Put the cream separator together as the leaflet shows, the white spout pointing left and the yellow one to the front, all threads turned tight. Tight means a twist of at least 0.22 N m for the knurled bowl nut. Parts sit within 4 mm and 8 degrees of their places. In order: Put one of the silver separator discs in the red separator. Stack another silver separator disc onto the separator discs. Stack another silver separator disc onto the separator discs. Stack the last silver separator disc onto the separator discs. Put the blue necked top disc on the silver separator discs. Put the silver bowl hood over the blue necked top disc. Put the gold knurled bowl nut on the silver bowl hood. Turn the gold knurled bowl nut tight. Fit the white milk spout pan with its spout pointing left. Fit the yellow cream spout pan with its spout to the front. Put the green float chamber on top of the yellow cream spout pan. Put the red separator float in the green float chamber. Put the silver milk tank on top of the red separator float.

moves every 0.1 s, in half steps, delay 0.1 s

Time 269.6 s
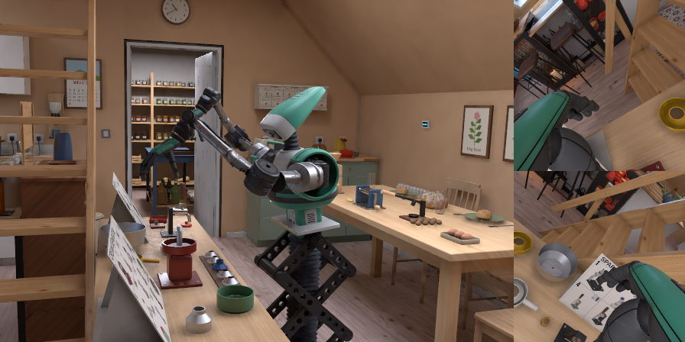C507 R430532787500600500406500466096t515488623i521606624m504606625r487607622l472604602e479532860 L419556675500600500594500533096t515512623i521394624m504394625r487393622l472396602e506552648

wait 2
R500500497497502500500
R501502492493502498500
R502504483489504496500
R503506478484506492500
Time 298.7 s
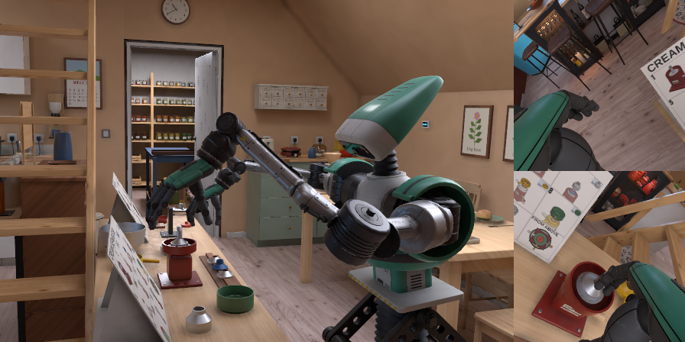C507 R463597661499600501402500481068t515505625i524588626m507589626r490540566l479540559e564558698 L461556503500600500597500526096t515512623i521394624m504394625r487393622l472396602e547552470

R558608505500512500500
R547602504500510500500
R532580502e519506498
R521554501499502498500
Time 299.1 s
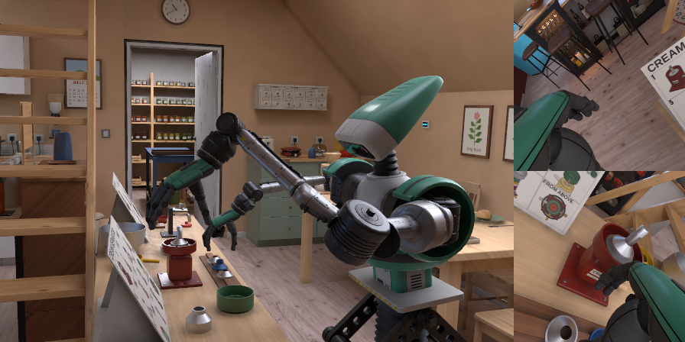C507 R475619662499600500400499490068t515505625i524588626m507589626r490540566l479539559e577558698 L461556503500600500597500526096t515512623i521394624m504394625r487393622l472396602e547552470

R510526500
R503508500
hold
hold
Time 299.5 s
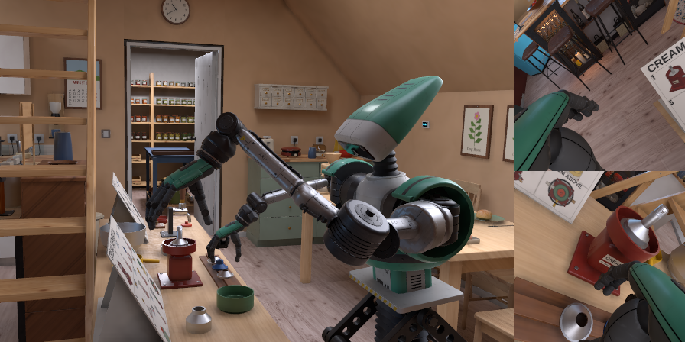C507 R478627662500600500400500491068t515505625i524588626m507589626r490540566l479539559e578559698 L461556503500600500597500526096t515512623i521394624m504394625r487393622l472396602e546552470

R501516502
R500536503
R500548503
R500550500
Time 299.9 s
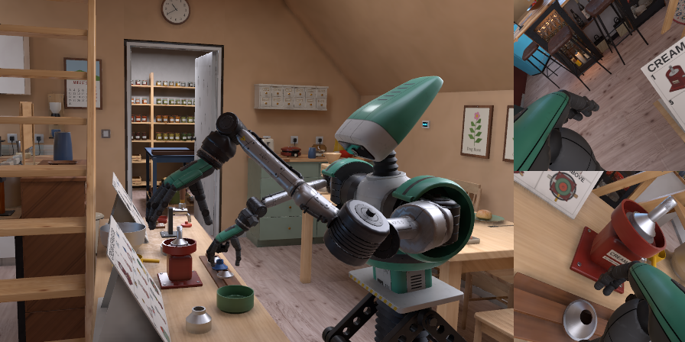C507 R478632662500600499400500491068t515505625i524588626m507589626r490540566l479539559e577559698 L461556503500600500597500526096t515512623i521394624m504394625r487393622l472396602e547552470

R500544500
R500532500
R500518500
hold
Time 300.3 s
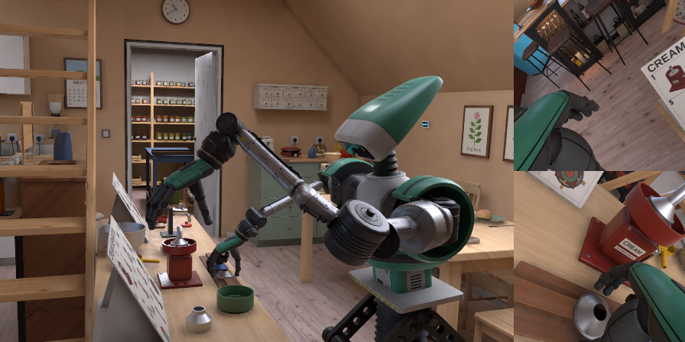C507 R478640662500600499400500491068t515505625i524588626m507589626r490540566l479539559e574559698 L461556503500600500597500526096t515512623i521394624m504394625r487393622l472396602e547552470

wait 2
Rt500504500i499496500m500495500
Rt500509500i499491500
Rt500503500i500497500m500495500
Rt499503500i500497500m500495500
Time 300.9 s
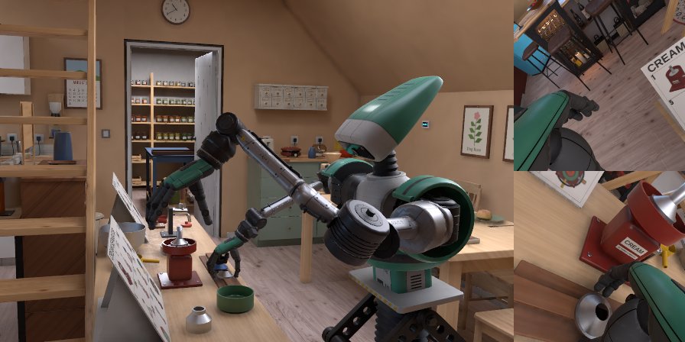C507 R478640662500600499400500491061t516509625i523584626m507585626r490540566l479539559e573559698 L461556503500600500597500526096t515512623i521394624m504394625r487393622l472396602e547552470

Rt499503500i500497500
hold
Rt500500499i500500499m500498499
Rt501504500i500499500m500497499r500501498l500500499
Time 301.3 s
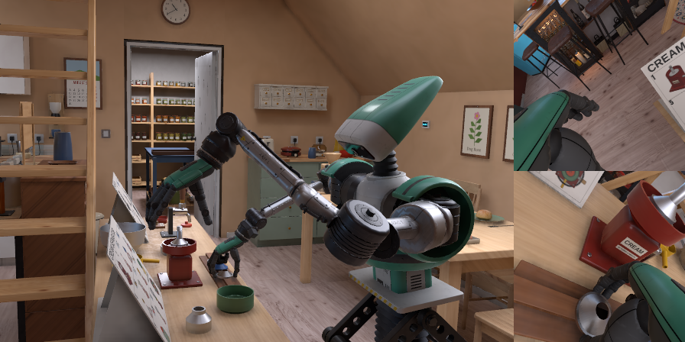C507 R478640662500600499400500491055t515511625i524581626m507581626r490540566l479539559e573559698 L461556503500600500597500526096t515512623i521394624m504394625r487393622l472396602e547552470

R500488500i500499500r500500497l500500497
R500466500t501507500i500497500m500496500r500500497
R497440500502498499500r500500497l501500497e521498501
R489416499502494499500t500506499r500500497e518498501
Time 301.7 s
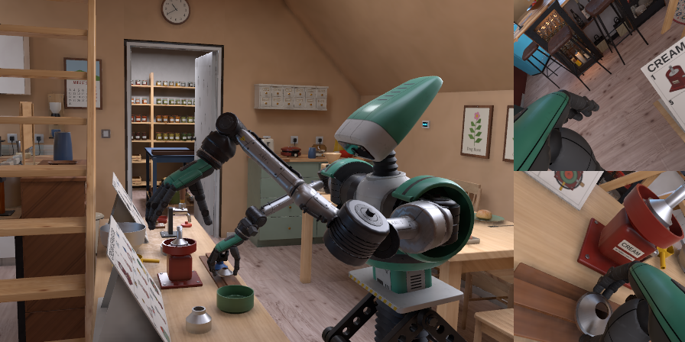C507 R478637662500600499400500491054t515511625i524581626m507581625r490540563l479539557e574558698 L461556503500600500597500526096t515512623i521394624m504394625r487393622l472396602e546552470

R479402496500490500500l500501498e506496501
R469402496500486500500m500496499r500501498e487500500
R458402495500486500500e473502501
R451408493500486500500
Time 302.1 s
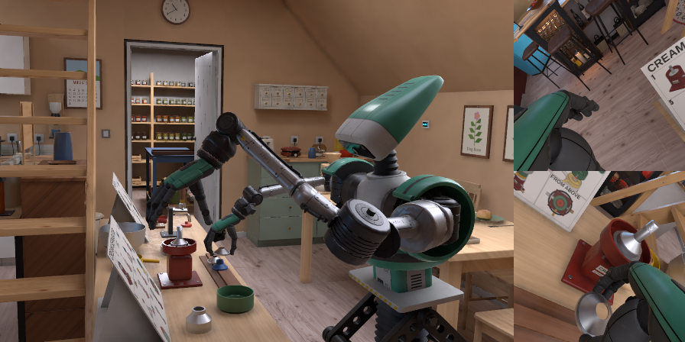C507 R474618662500600500401500484054t515512624i524581626m507580626r490540560l479540554e575558698 L461556503500600500597500526096t515512623i521394624m504394625r487393622l472396602e547552470

R445410495500486500500
R439414494500486500500
R433422492498484501500
R424432491498484501500r500501499l500501499
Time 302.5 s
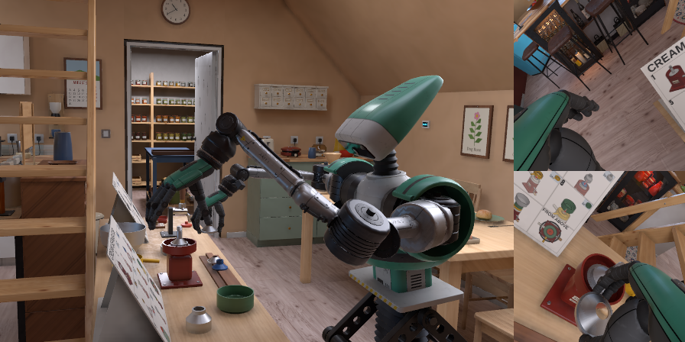C507 R462599661500600501404500474054t515512624i524580626m507580626r490541560l478540554e564557698 L461556503500600500597500526096t515512623i521394624m504394625r487393622l472396602e547552470

R420452492500484500500
R420482492500484500500
R434508494500488500500
R453526496501492502500
